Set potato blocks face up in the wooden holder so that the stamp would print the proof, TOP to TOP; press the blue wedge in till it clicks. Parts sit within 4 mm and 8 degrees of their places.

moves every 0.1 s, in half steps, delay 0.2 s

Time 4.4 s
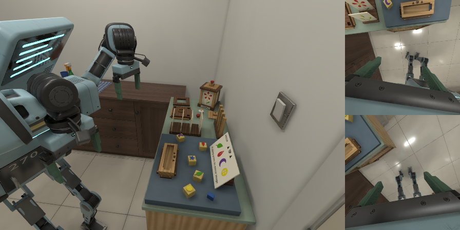C532 R441588329500600500456500410110e391548273 L457574415500600500457500410110e425534483

hold
B505500500
B516500500
B532500500
B545500500
B554500499
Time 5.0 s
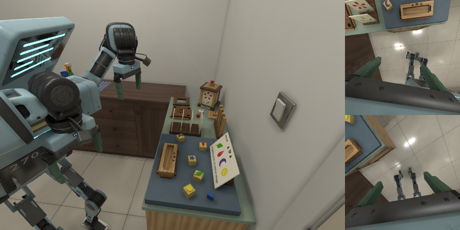C532 R444587328500600500456500410110e393548271 L460573414500600500457500410110e427534482

B556500499
B552500500
B543500500
B529500500
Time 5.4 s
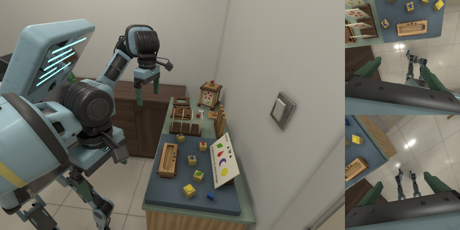C532 R466588317500600500456500410110e413548262 L482574403499600500457500410110e447534472

B514500500
hold
hold
hold
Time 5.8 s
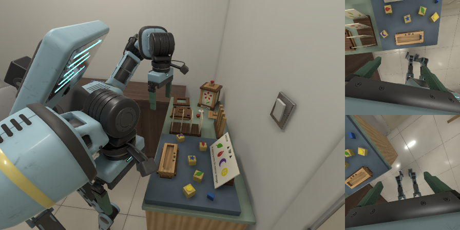C532 R476588312499600500456500410110e425548256 L493574398499600500457500410110e459534466

hold
hold
hold
hold
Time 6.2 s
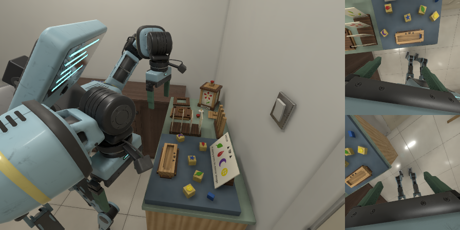C532 R475588312500600500456500410110e425548256 L491574398499600500457500410110e459534466

hold
hold
hold
hold
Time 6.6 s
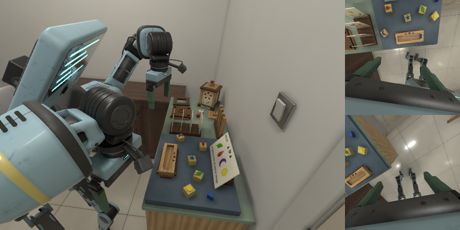C532 R475588312500600500456500410110e425548256 L491574398500600500457500410110e459534466

L504500501498500498500
L508500499495502495500
L512500498491502495500e497508510
L518500498489504493500e492508513
L522500499487504490500e494512517
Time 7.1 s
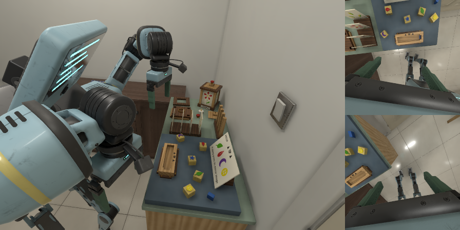C532 R475588312500600500456500410110e425548256 L492574398501600498456499410110e459535467

L527500497484506486500e493518521
L533498496480508483500e493522523
L537496497478508481500e493524525
L541492497478508479500e492528527
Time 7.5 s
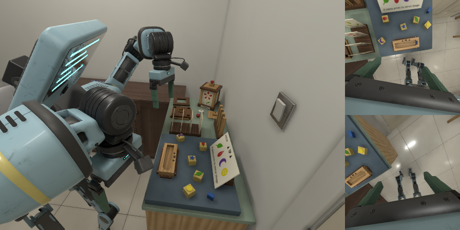C532 R475588312500600500456500410110e425548256 L497574398508599488453493412110e457538471

L545490496477510475500e492532529
L549486494474512470500e492538531
L549482494474514466500e494542533
L551478494474516464500e496546532
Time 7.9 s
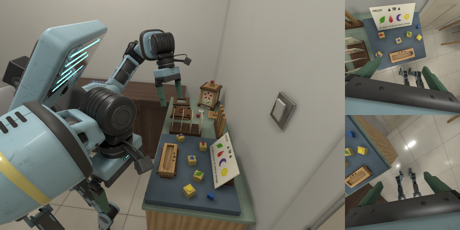C532 R475588312500600500456500410110e425548256 L506573397522593471445487417110e456544476

L553472493473516460500e498550530
L552466490471516456500e500554528
L550460488472518452500e503558527
L546454488474518450500e509560521
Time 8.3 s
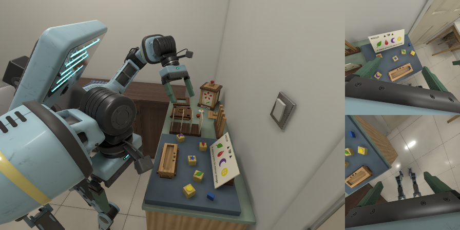C532 R475588312500600500456500410110e425548256 L517568395540577450433488427110e455553483

L540448485475518446500e512564520
L533442482473518440500e516568514
L525436479474518436500e521568509
L515430478474518434500e528570502
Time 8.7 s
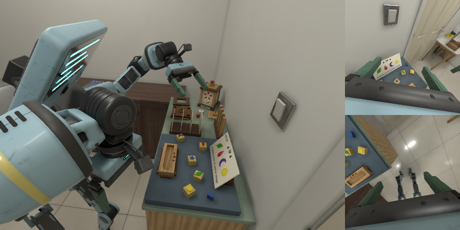C532 R475588312500600500456500410110e425547256 L527558392555546431421502439110e457566488

L501426474474516432500e533566494
L489424472475514428500e538558489
L481424473477510428500e534554484
L477432479479506429500e536542484
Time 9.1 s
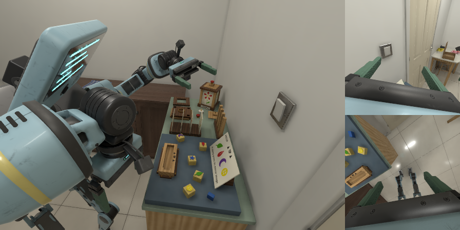C532 R475588312500600500456500410110e425548256 L530543387557503418421530446110e462581488

L478444485482502433500e528530485
L479456491488498436500e524522487
L477462493490494436500e524520487
L471466492492494434500e525518481
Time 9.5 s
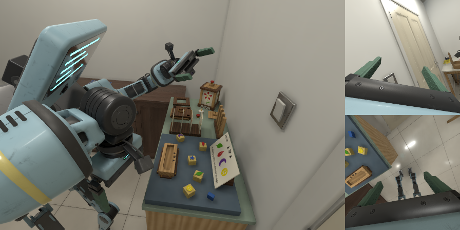C532 R475588312500600500456500410110e425547256 L525529382543463418443559443110e469590485

L462472485495496431500e529520479
L445476475496498421500e538520471
L436486466496498421500e538516469
L431502459498500423500e536510468
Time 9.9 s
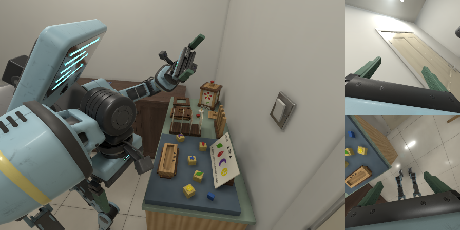C532 R475588312500600500456500410110e425548256 L519522380522442422478575438110e475594481

L427516454502502424500e537502464
L424532450504504424500e535496464
L422546446506506422500e535492462
L425558444508508422500e535490460
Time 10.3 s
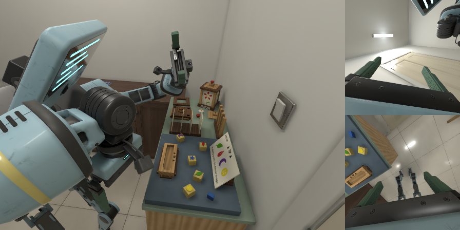C532 R475588312500600500456500410110e425547256 L502522370481440422528573437110e485596471

L428572444512510425500e533488460
L436584447514512425500e532480458
L446592451516514425500e530472457
L455600456517516428500e525468463
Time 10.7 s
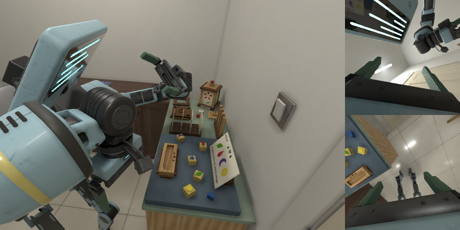C532 R475588312500600500456500410110e425548256 L487534360451461422557553438110e491594465

L466604463519516430500e523470461
L480606471521518430500e521468462
L493604479525518433500e519466462
L506600487526516437500e514462468
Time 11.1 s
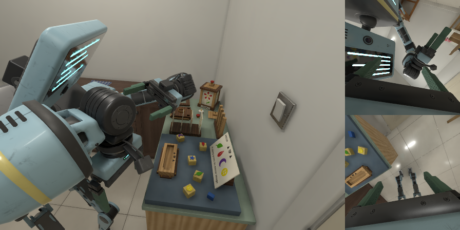C532 R475588312500600500456500410110e425547256 L477555350432503427571525434110e496588457

L517594494526516439500e510464469
L526586501527516443500e510466467
L533576506529516447500e508464469
L541568511529514449500e503460474
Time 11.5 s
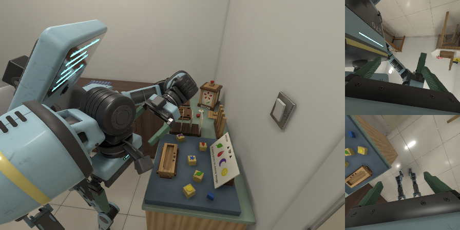C532 R475588312500600500456500410110e425548256 L478577347435549441568503427110e499581449

L544556516528512453500e503466476
L548546520528510455500e501466478
L550536520525510459500e499464480
L548530522527508463500
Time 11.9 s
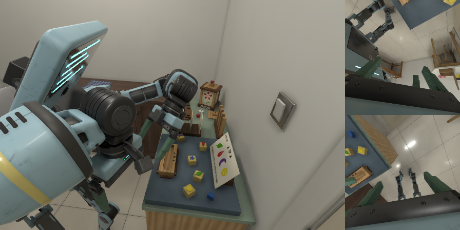C532 R475588312500600500456500410110e425548256 L486592350454580462559495420110e501574443

L546520522524506467500
L542514521522506471500
L538508521519504474500e496474487
L534504520519502478500
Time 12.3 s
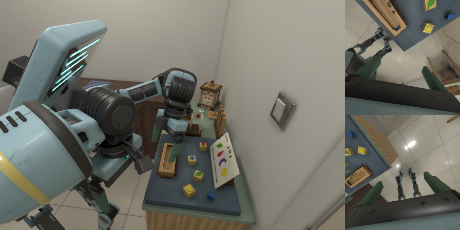C532 R475588312500600500456500410110e425548256 L497598354477596481552495415110e501567439

L530500518516502482500
L525500513512502485500
L519498510509502489500
L511498507507502493500
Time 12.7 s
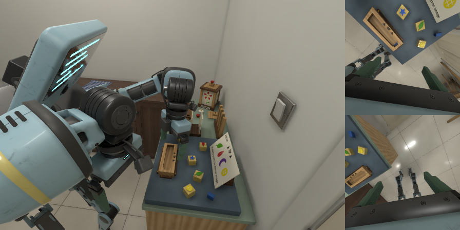C532 R475588312500600500456500410110e425548256 L504599359494600495549499413110e500563437

L505500505
L502500502500500498500
hold
hold
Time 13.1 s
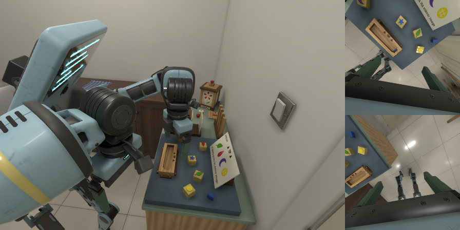C532 R475588312500600500456500410110e425548256 L507599361499600500548500412110e500562436

hold
L519508480500498500482
L538520458500498500460e509498459
L552544440502496500460
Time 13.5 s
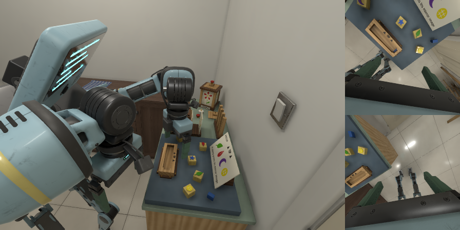C532 R475588312500600500456500410110e425548256 L508599360500600500549500413109e500562436

L557564437500496500460
L547590448500496500473
L535602462500496498500
L519592480500496498500
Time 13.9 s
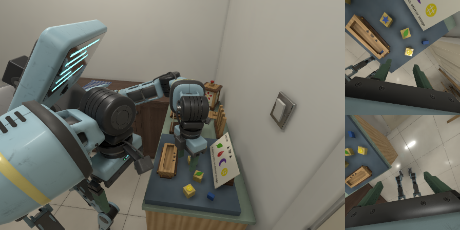C532 R475588312500600500456500410110e425548256 L518610348499600500551500414051e503564425

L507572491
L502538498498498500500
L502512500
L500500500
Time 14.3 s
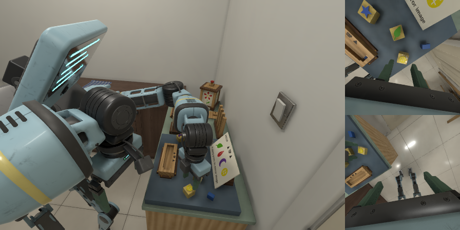C532 R475588312500600500456500410110e425548256 L522628344500600501553501415046e506574420

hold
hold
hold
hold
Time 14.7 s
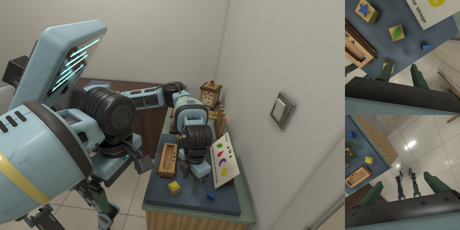C532 R475588312500600500456500410110e425548256 L522628344500600500553500415046e506574420

hold
R462500483500500500460 L477494505e497488510
R431500469500500500460 L450488510
R445498475500500500460 L422490514
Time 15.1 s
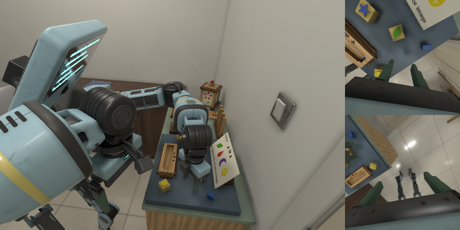C532 R472588311500600500456500410102e423548254 L520628345500600500553500415046e506574421

R479498491500500500460 L409498517500498500500
R500500500500500500473 L421508518
L440510514
L465508506
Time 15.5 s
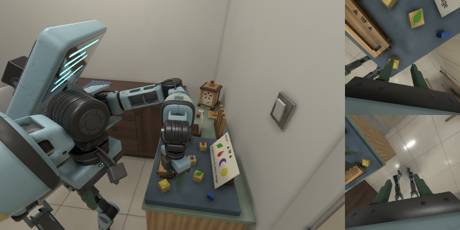C532 R465588308500600500456500410051e418548249 L505627348501600500554500416046e505572425

hold
hold
hold
L498518502
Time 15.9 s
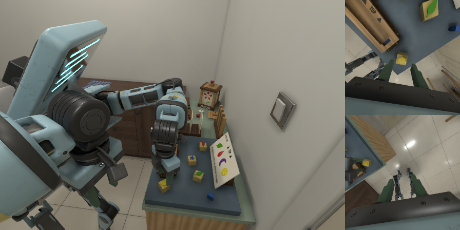C532 R465588308500600500456500410046e418548249 L499628349500600500554500416046e505572426

L496536501e502510498
L498542500
L498536500
R500502500 L498526500
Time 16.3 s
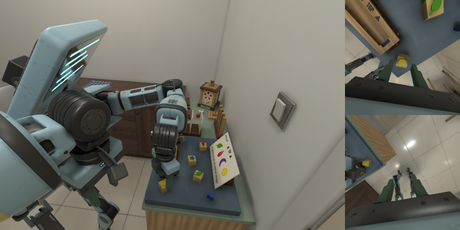C532 R465588308500600500456500410046e418548249 L498633349500600500554500416046e505574426

L500512500500500500483
L500506500
hold
hold
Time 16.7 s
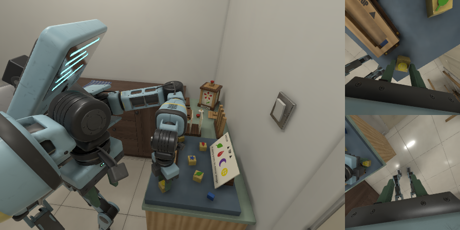C532 R465588308500600500456500410046e418547249 L498638349500600500554500416033e505576426

L500500500
L500486500500502500496
L500468500
L500448500
L499438504500496500500
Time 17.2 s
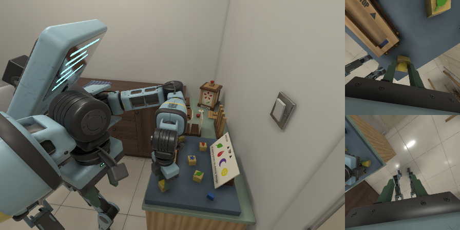C532 R465588308500600500456500410046e418547249 L498635349500600500553500415032e505575426

L503444527502486500500
L506456551502472500500e485478551
L508476580500458500500e478488580
L511492602500448500500e469500601
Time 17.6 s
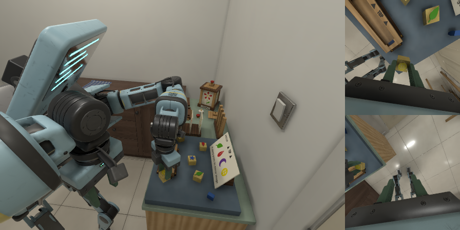C532 R465588308500600500456500410046e418547249 L499624353500600501559500419032e504571429

L512500612500442500500
L512500610500442500500
L512502608502442500500
L511506606502444500500
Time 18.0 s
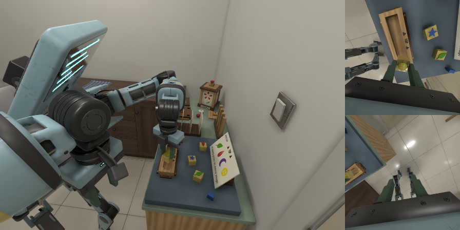C532 R465588308500600500456500410046e418548249 L501622374500600500586500448032e498571449

L509508590502452500500
L506506565500466500500
L504502535500482500500
L503500510
